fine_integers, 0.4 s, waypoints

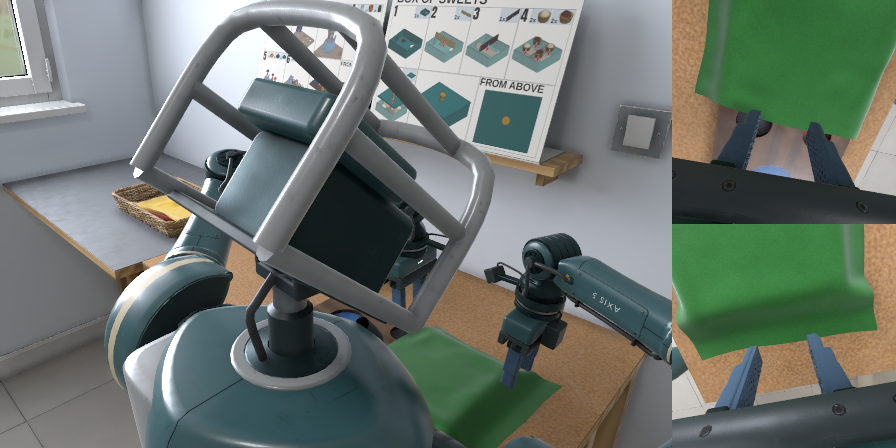R 473 -35 92, 1 9 -100, 100 -2 0, 47. L 479 179 103, 0 -9 -100, -100 0 0, 47. Base. Camera -216 -276 631, 67 62 -40, 68 -73 1
47335,-3453,9194,-22052,-21523,-1025,4700,47854,17880,10283,21683,-21787,967,4709,0,0,0

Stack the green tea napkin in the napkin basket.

47135,-3688,1729,-22037,-21521,-1017,4700,47664,17160,3590,21675,-21780,989,4709,9,-8,0
